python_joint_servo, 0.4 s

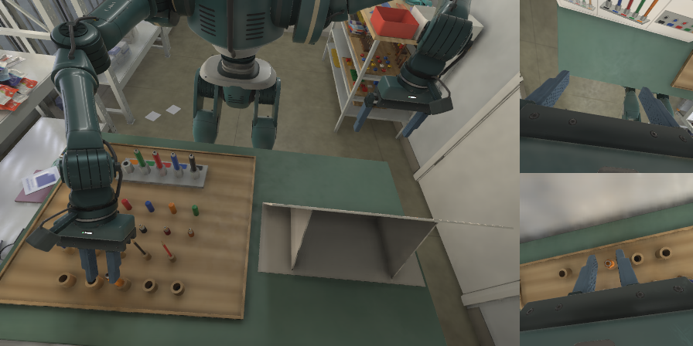R joints 86 14 -96 42 -107 53 -145, 742 -159 919, 56 0 -83, 1 -100 0, 30. L joints -18 117 18 107 114 -81 24, 393 396 1043, 0 0 -100, 0 -100 0, 110. Torso joints 381. Base. Camera 842 98 1420, -60 3 -80, -7 99 9
right.servo_j([1.497, 0.237, -1.678, 0.729, -1.862, 0.927, -2.524])
right.gripper.move(0.030)
left.servo_j([-0.318, 2.048, 0.320, 1.875, 1.996, -1.409, 0.422])
left.gripper.move(0.110)
torso.move(0.381)
base.move(0.000, 0.000, 0.000)

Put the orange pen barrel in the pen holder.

right.servo_j([1.452, 0.219, -1.688, 0.692, -1.875, 0.880, -2.524])
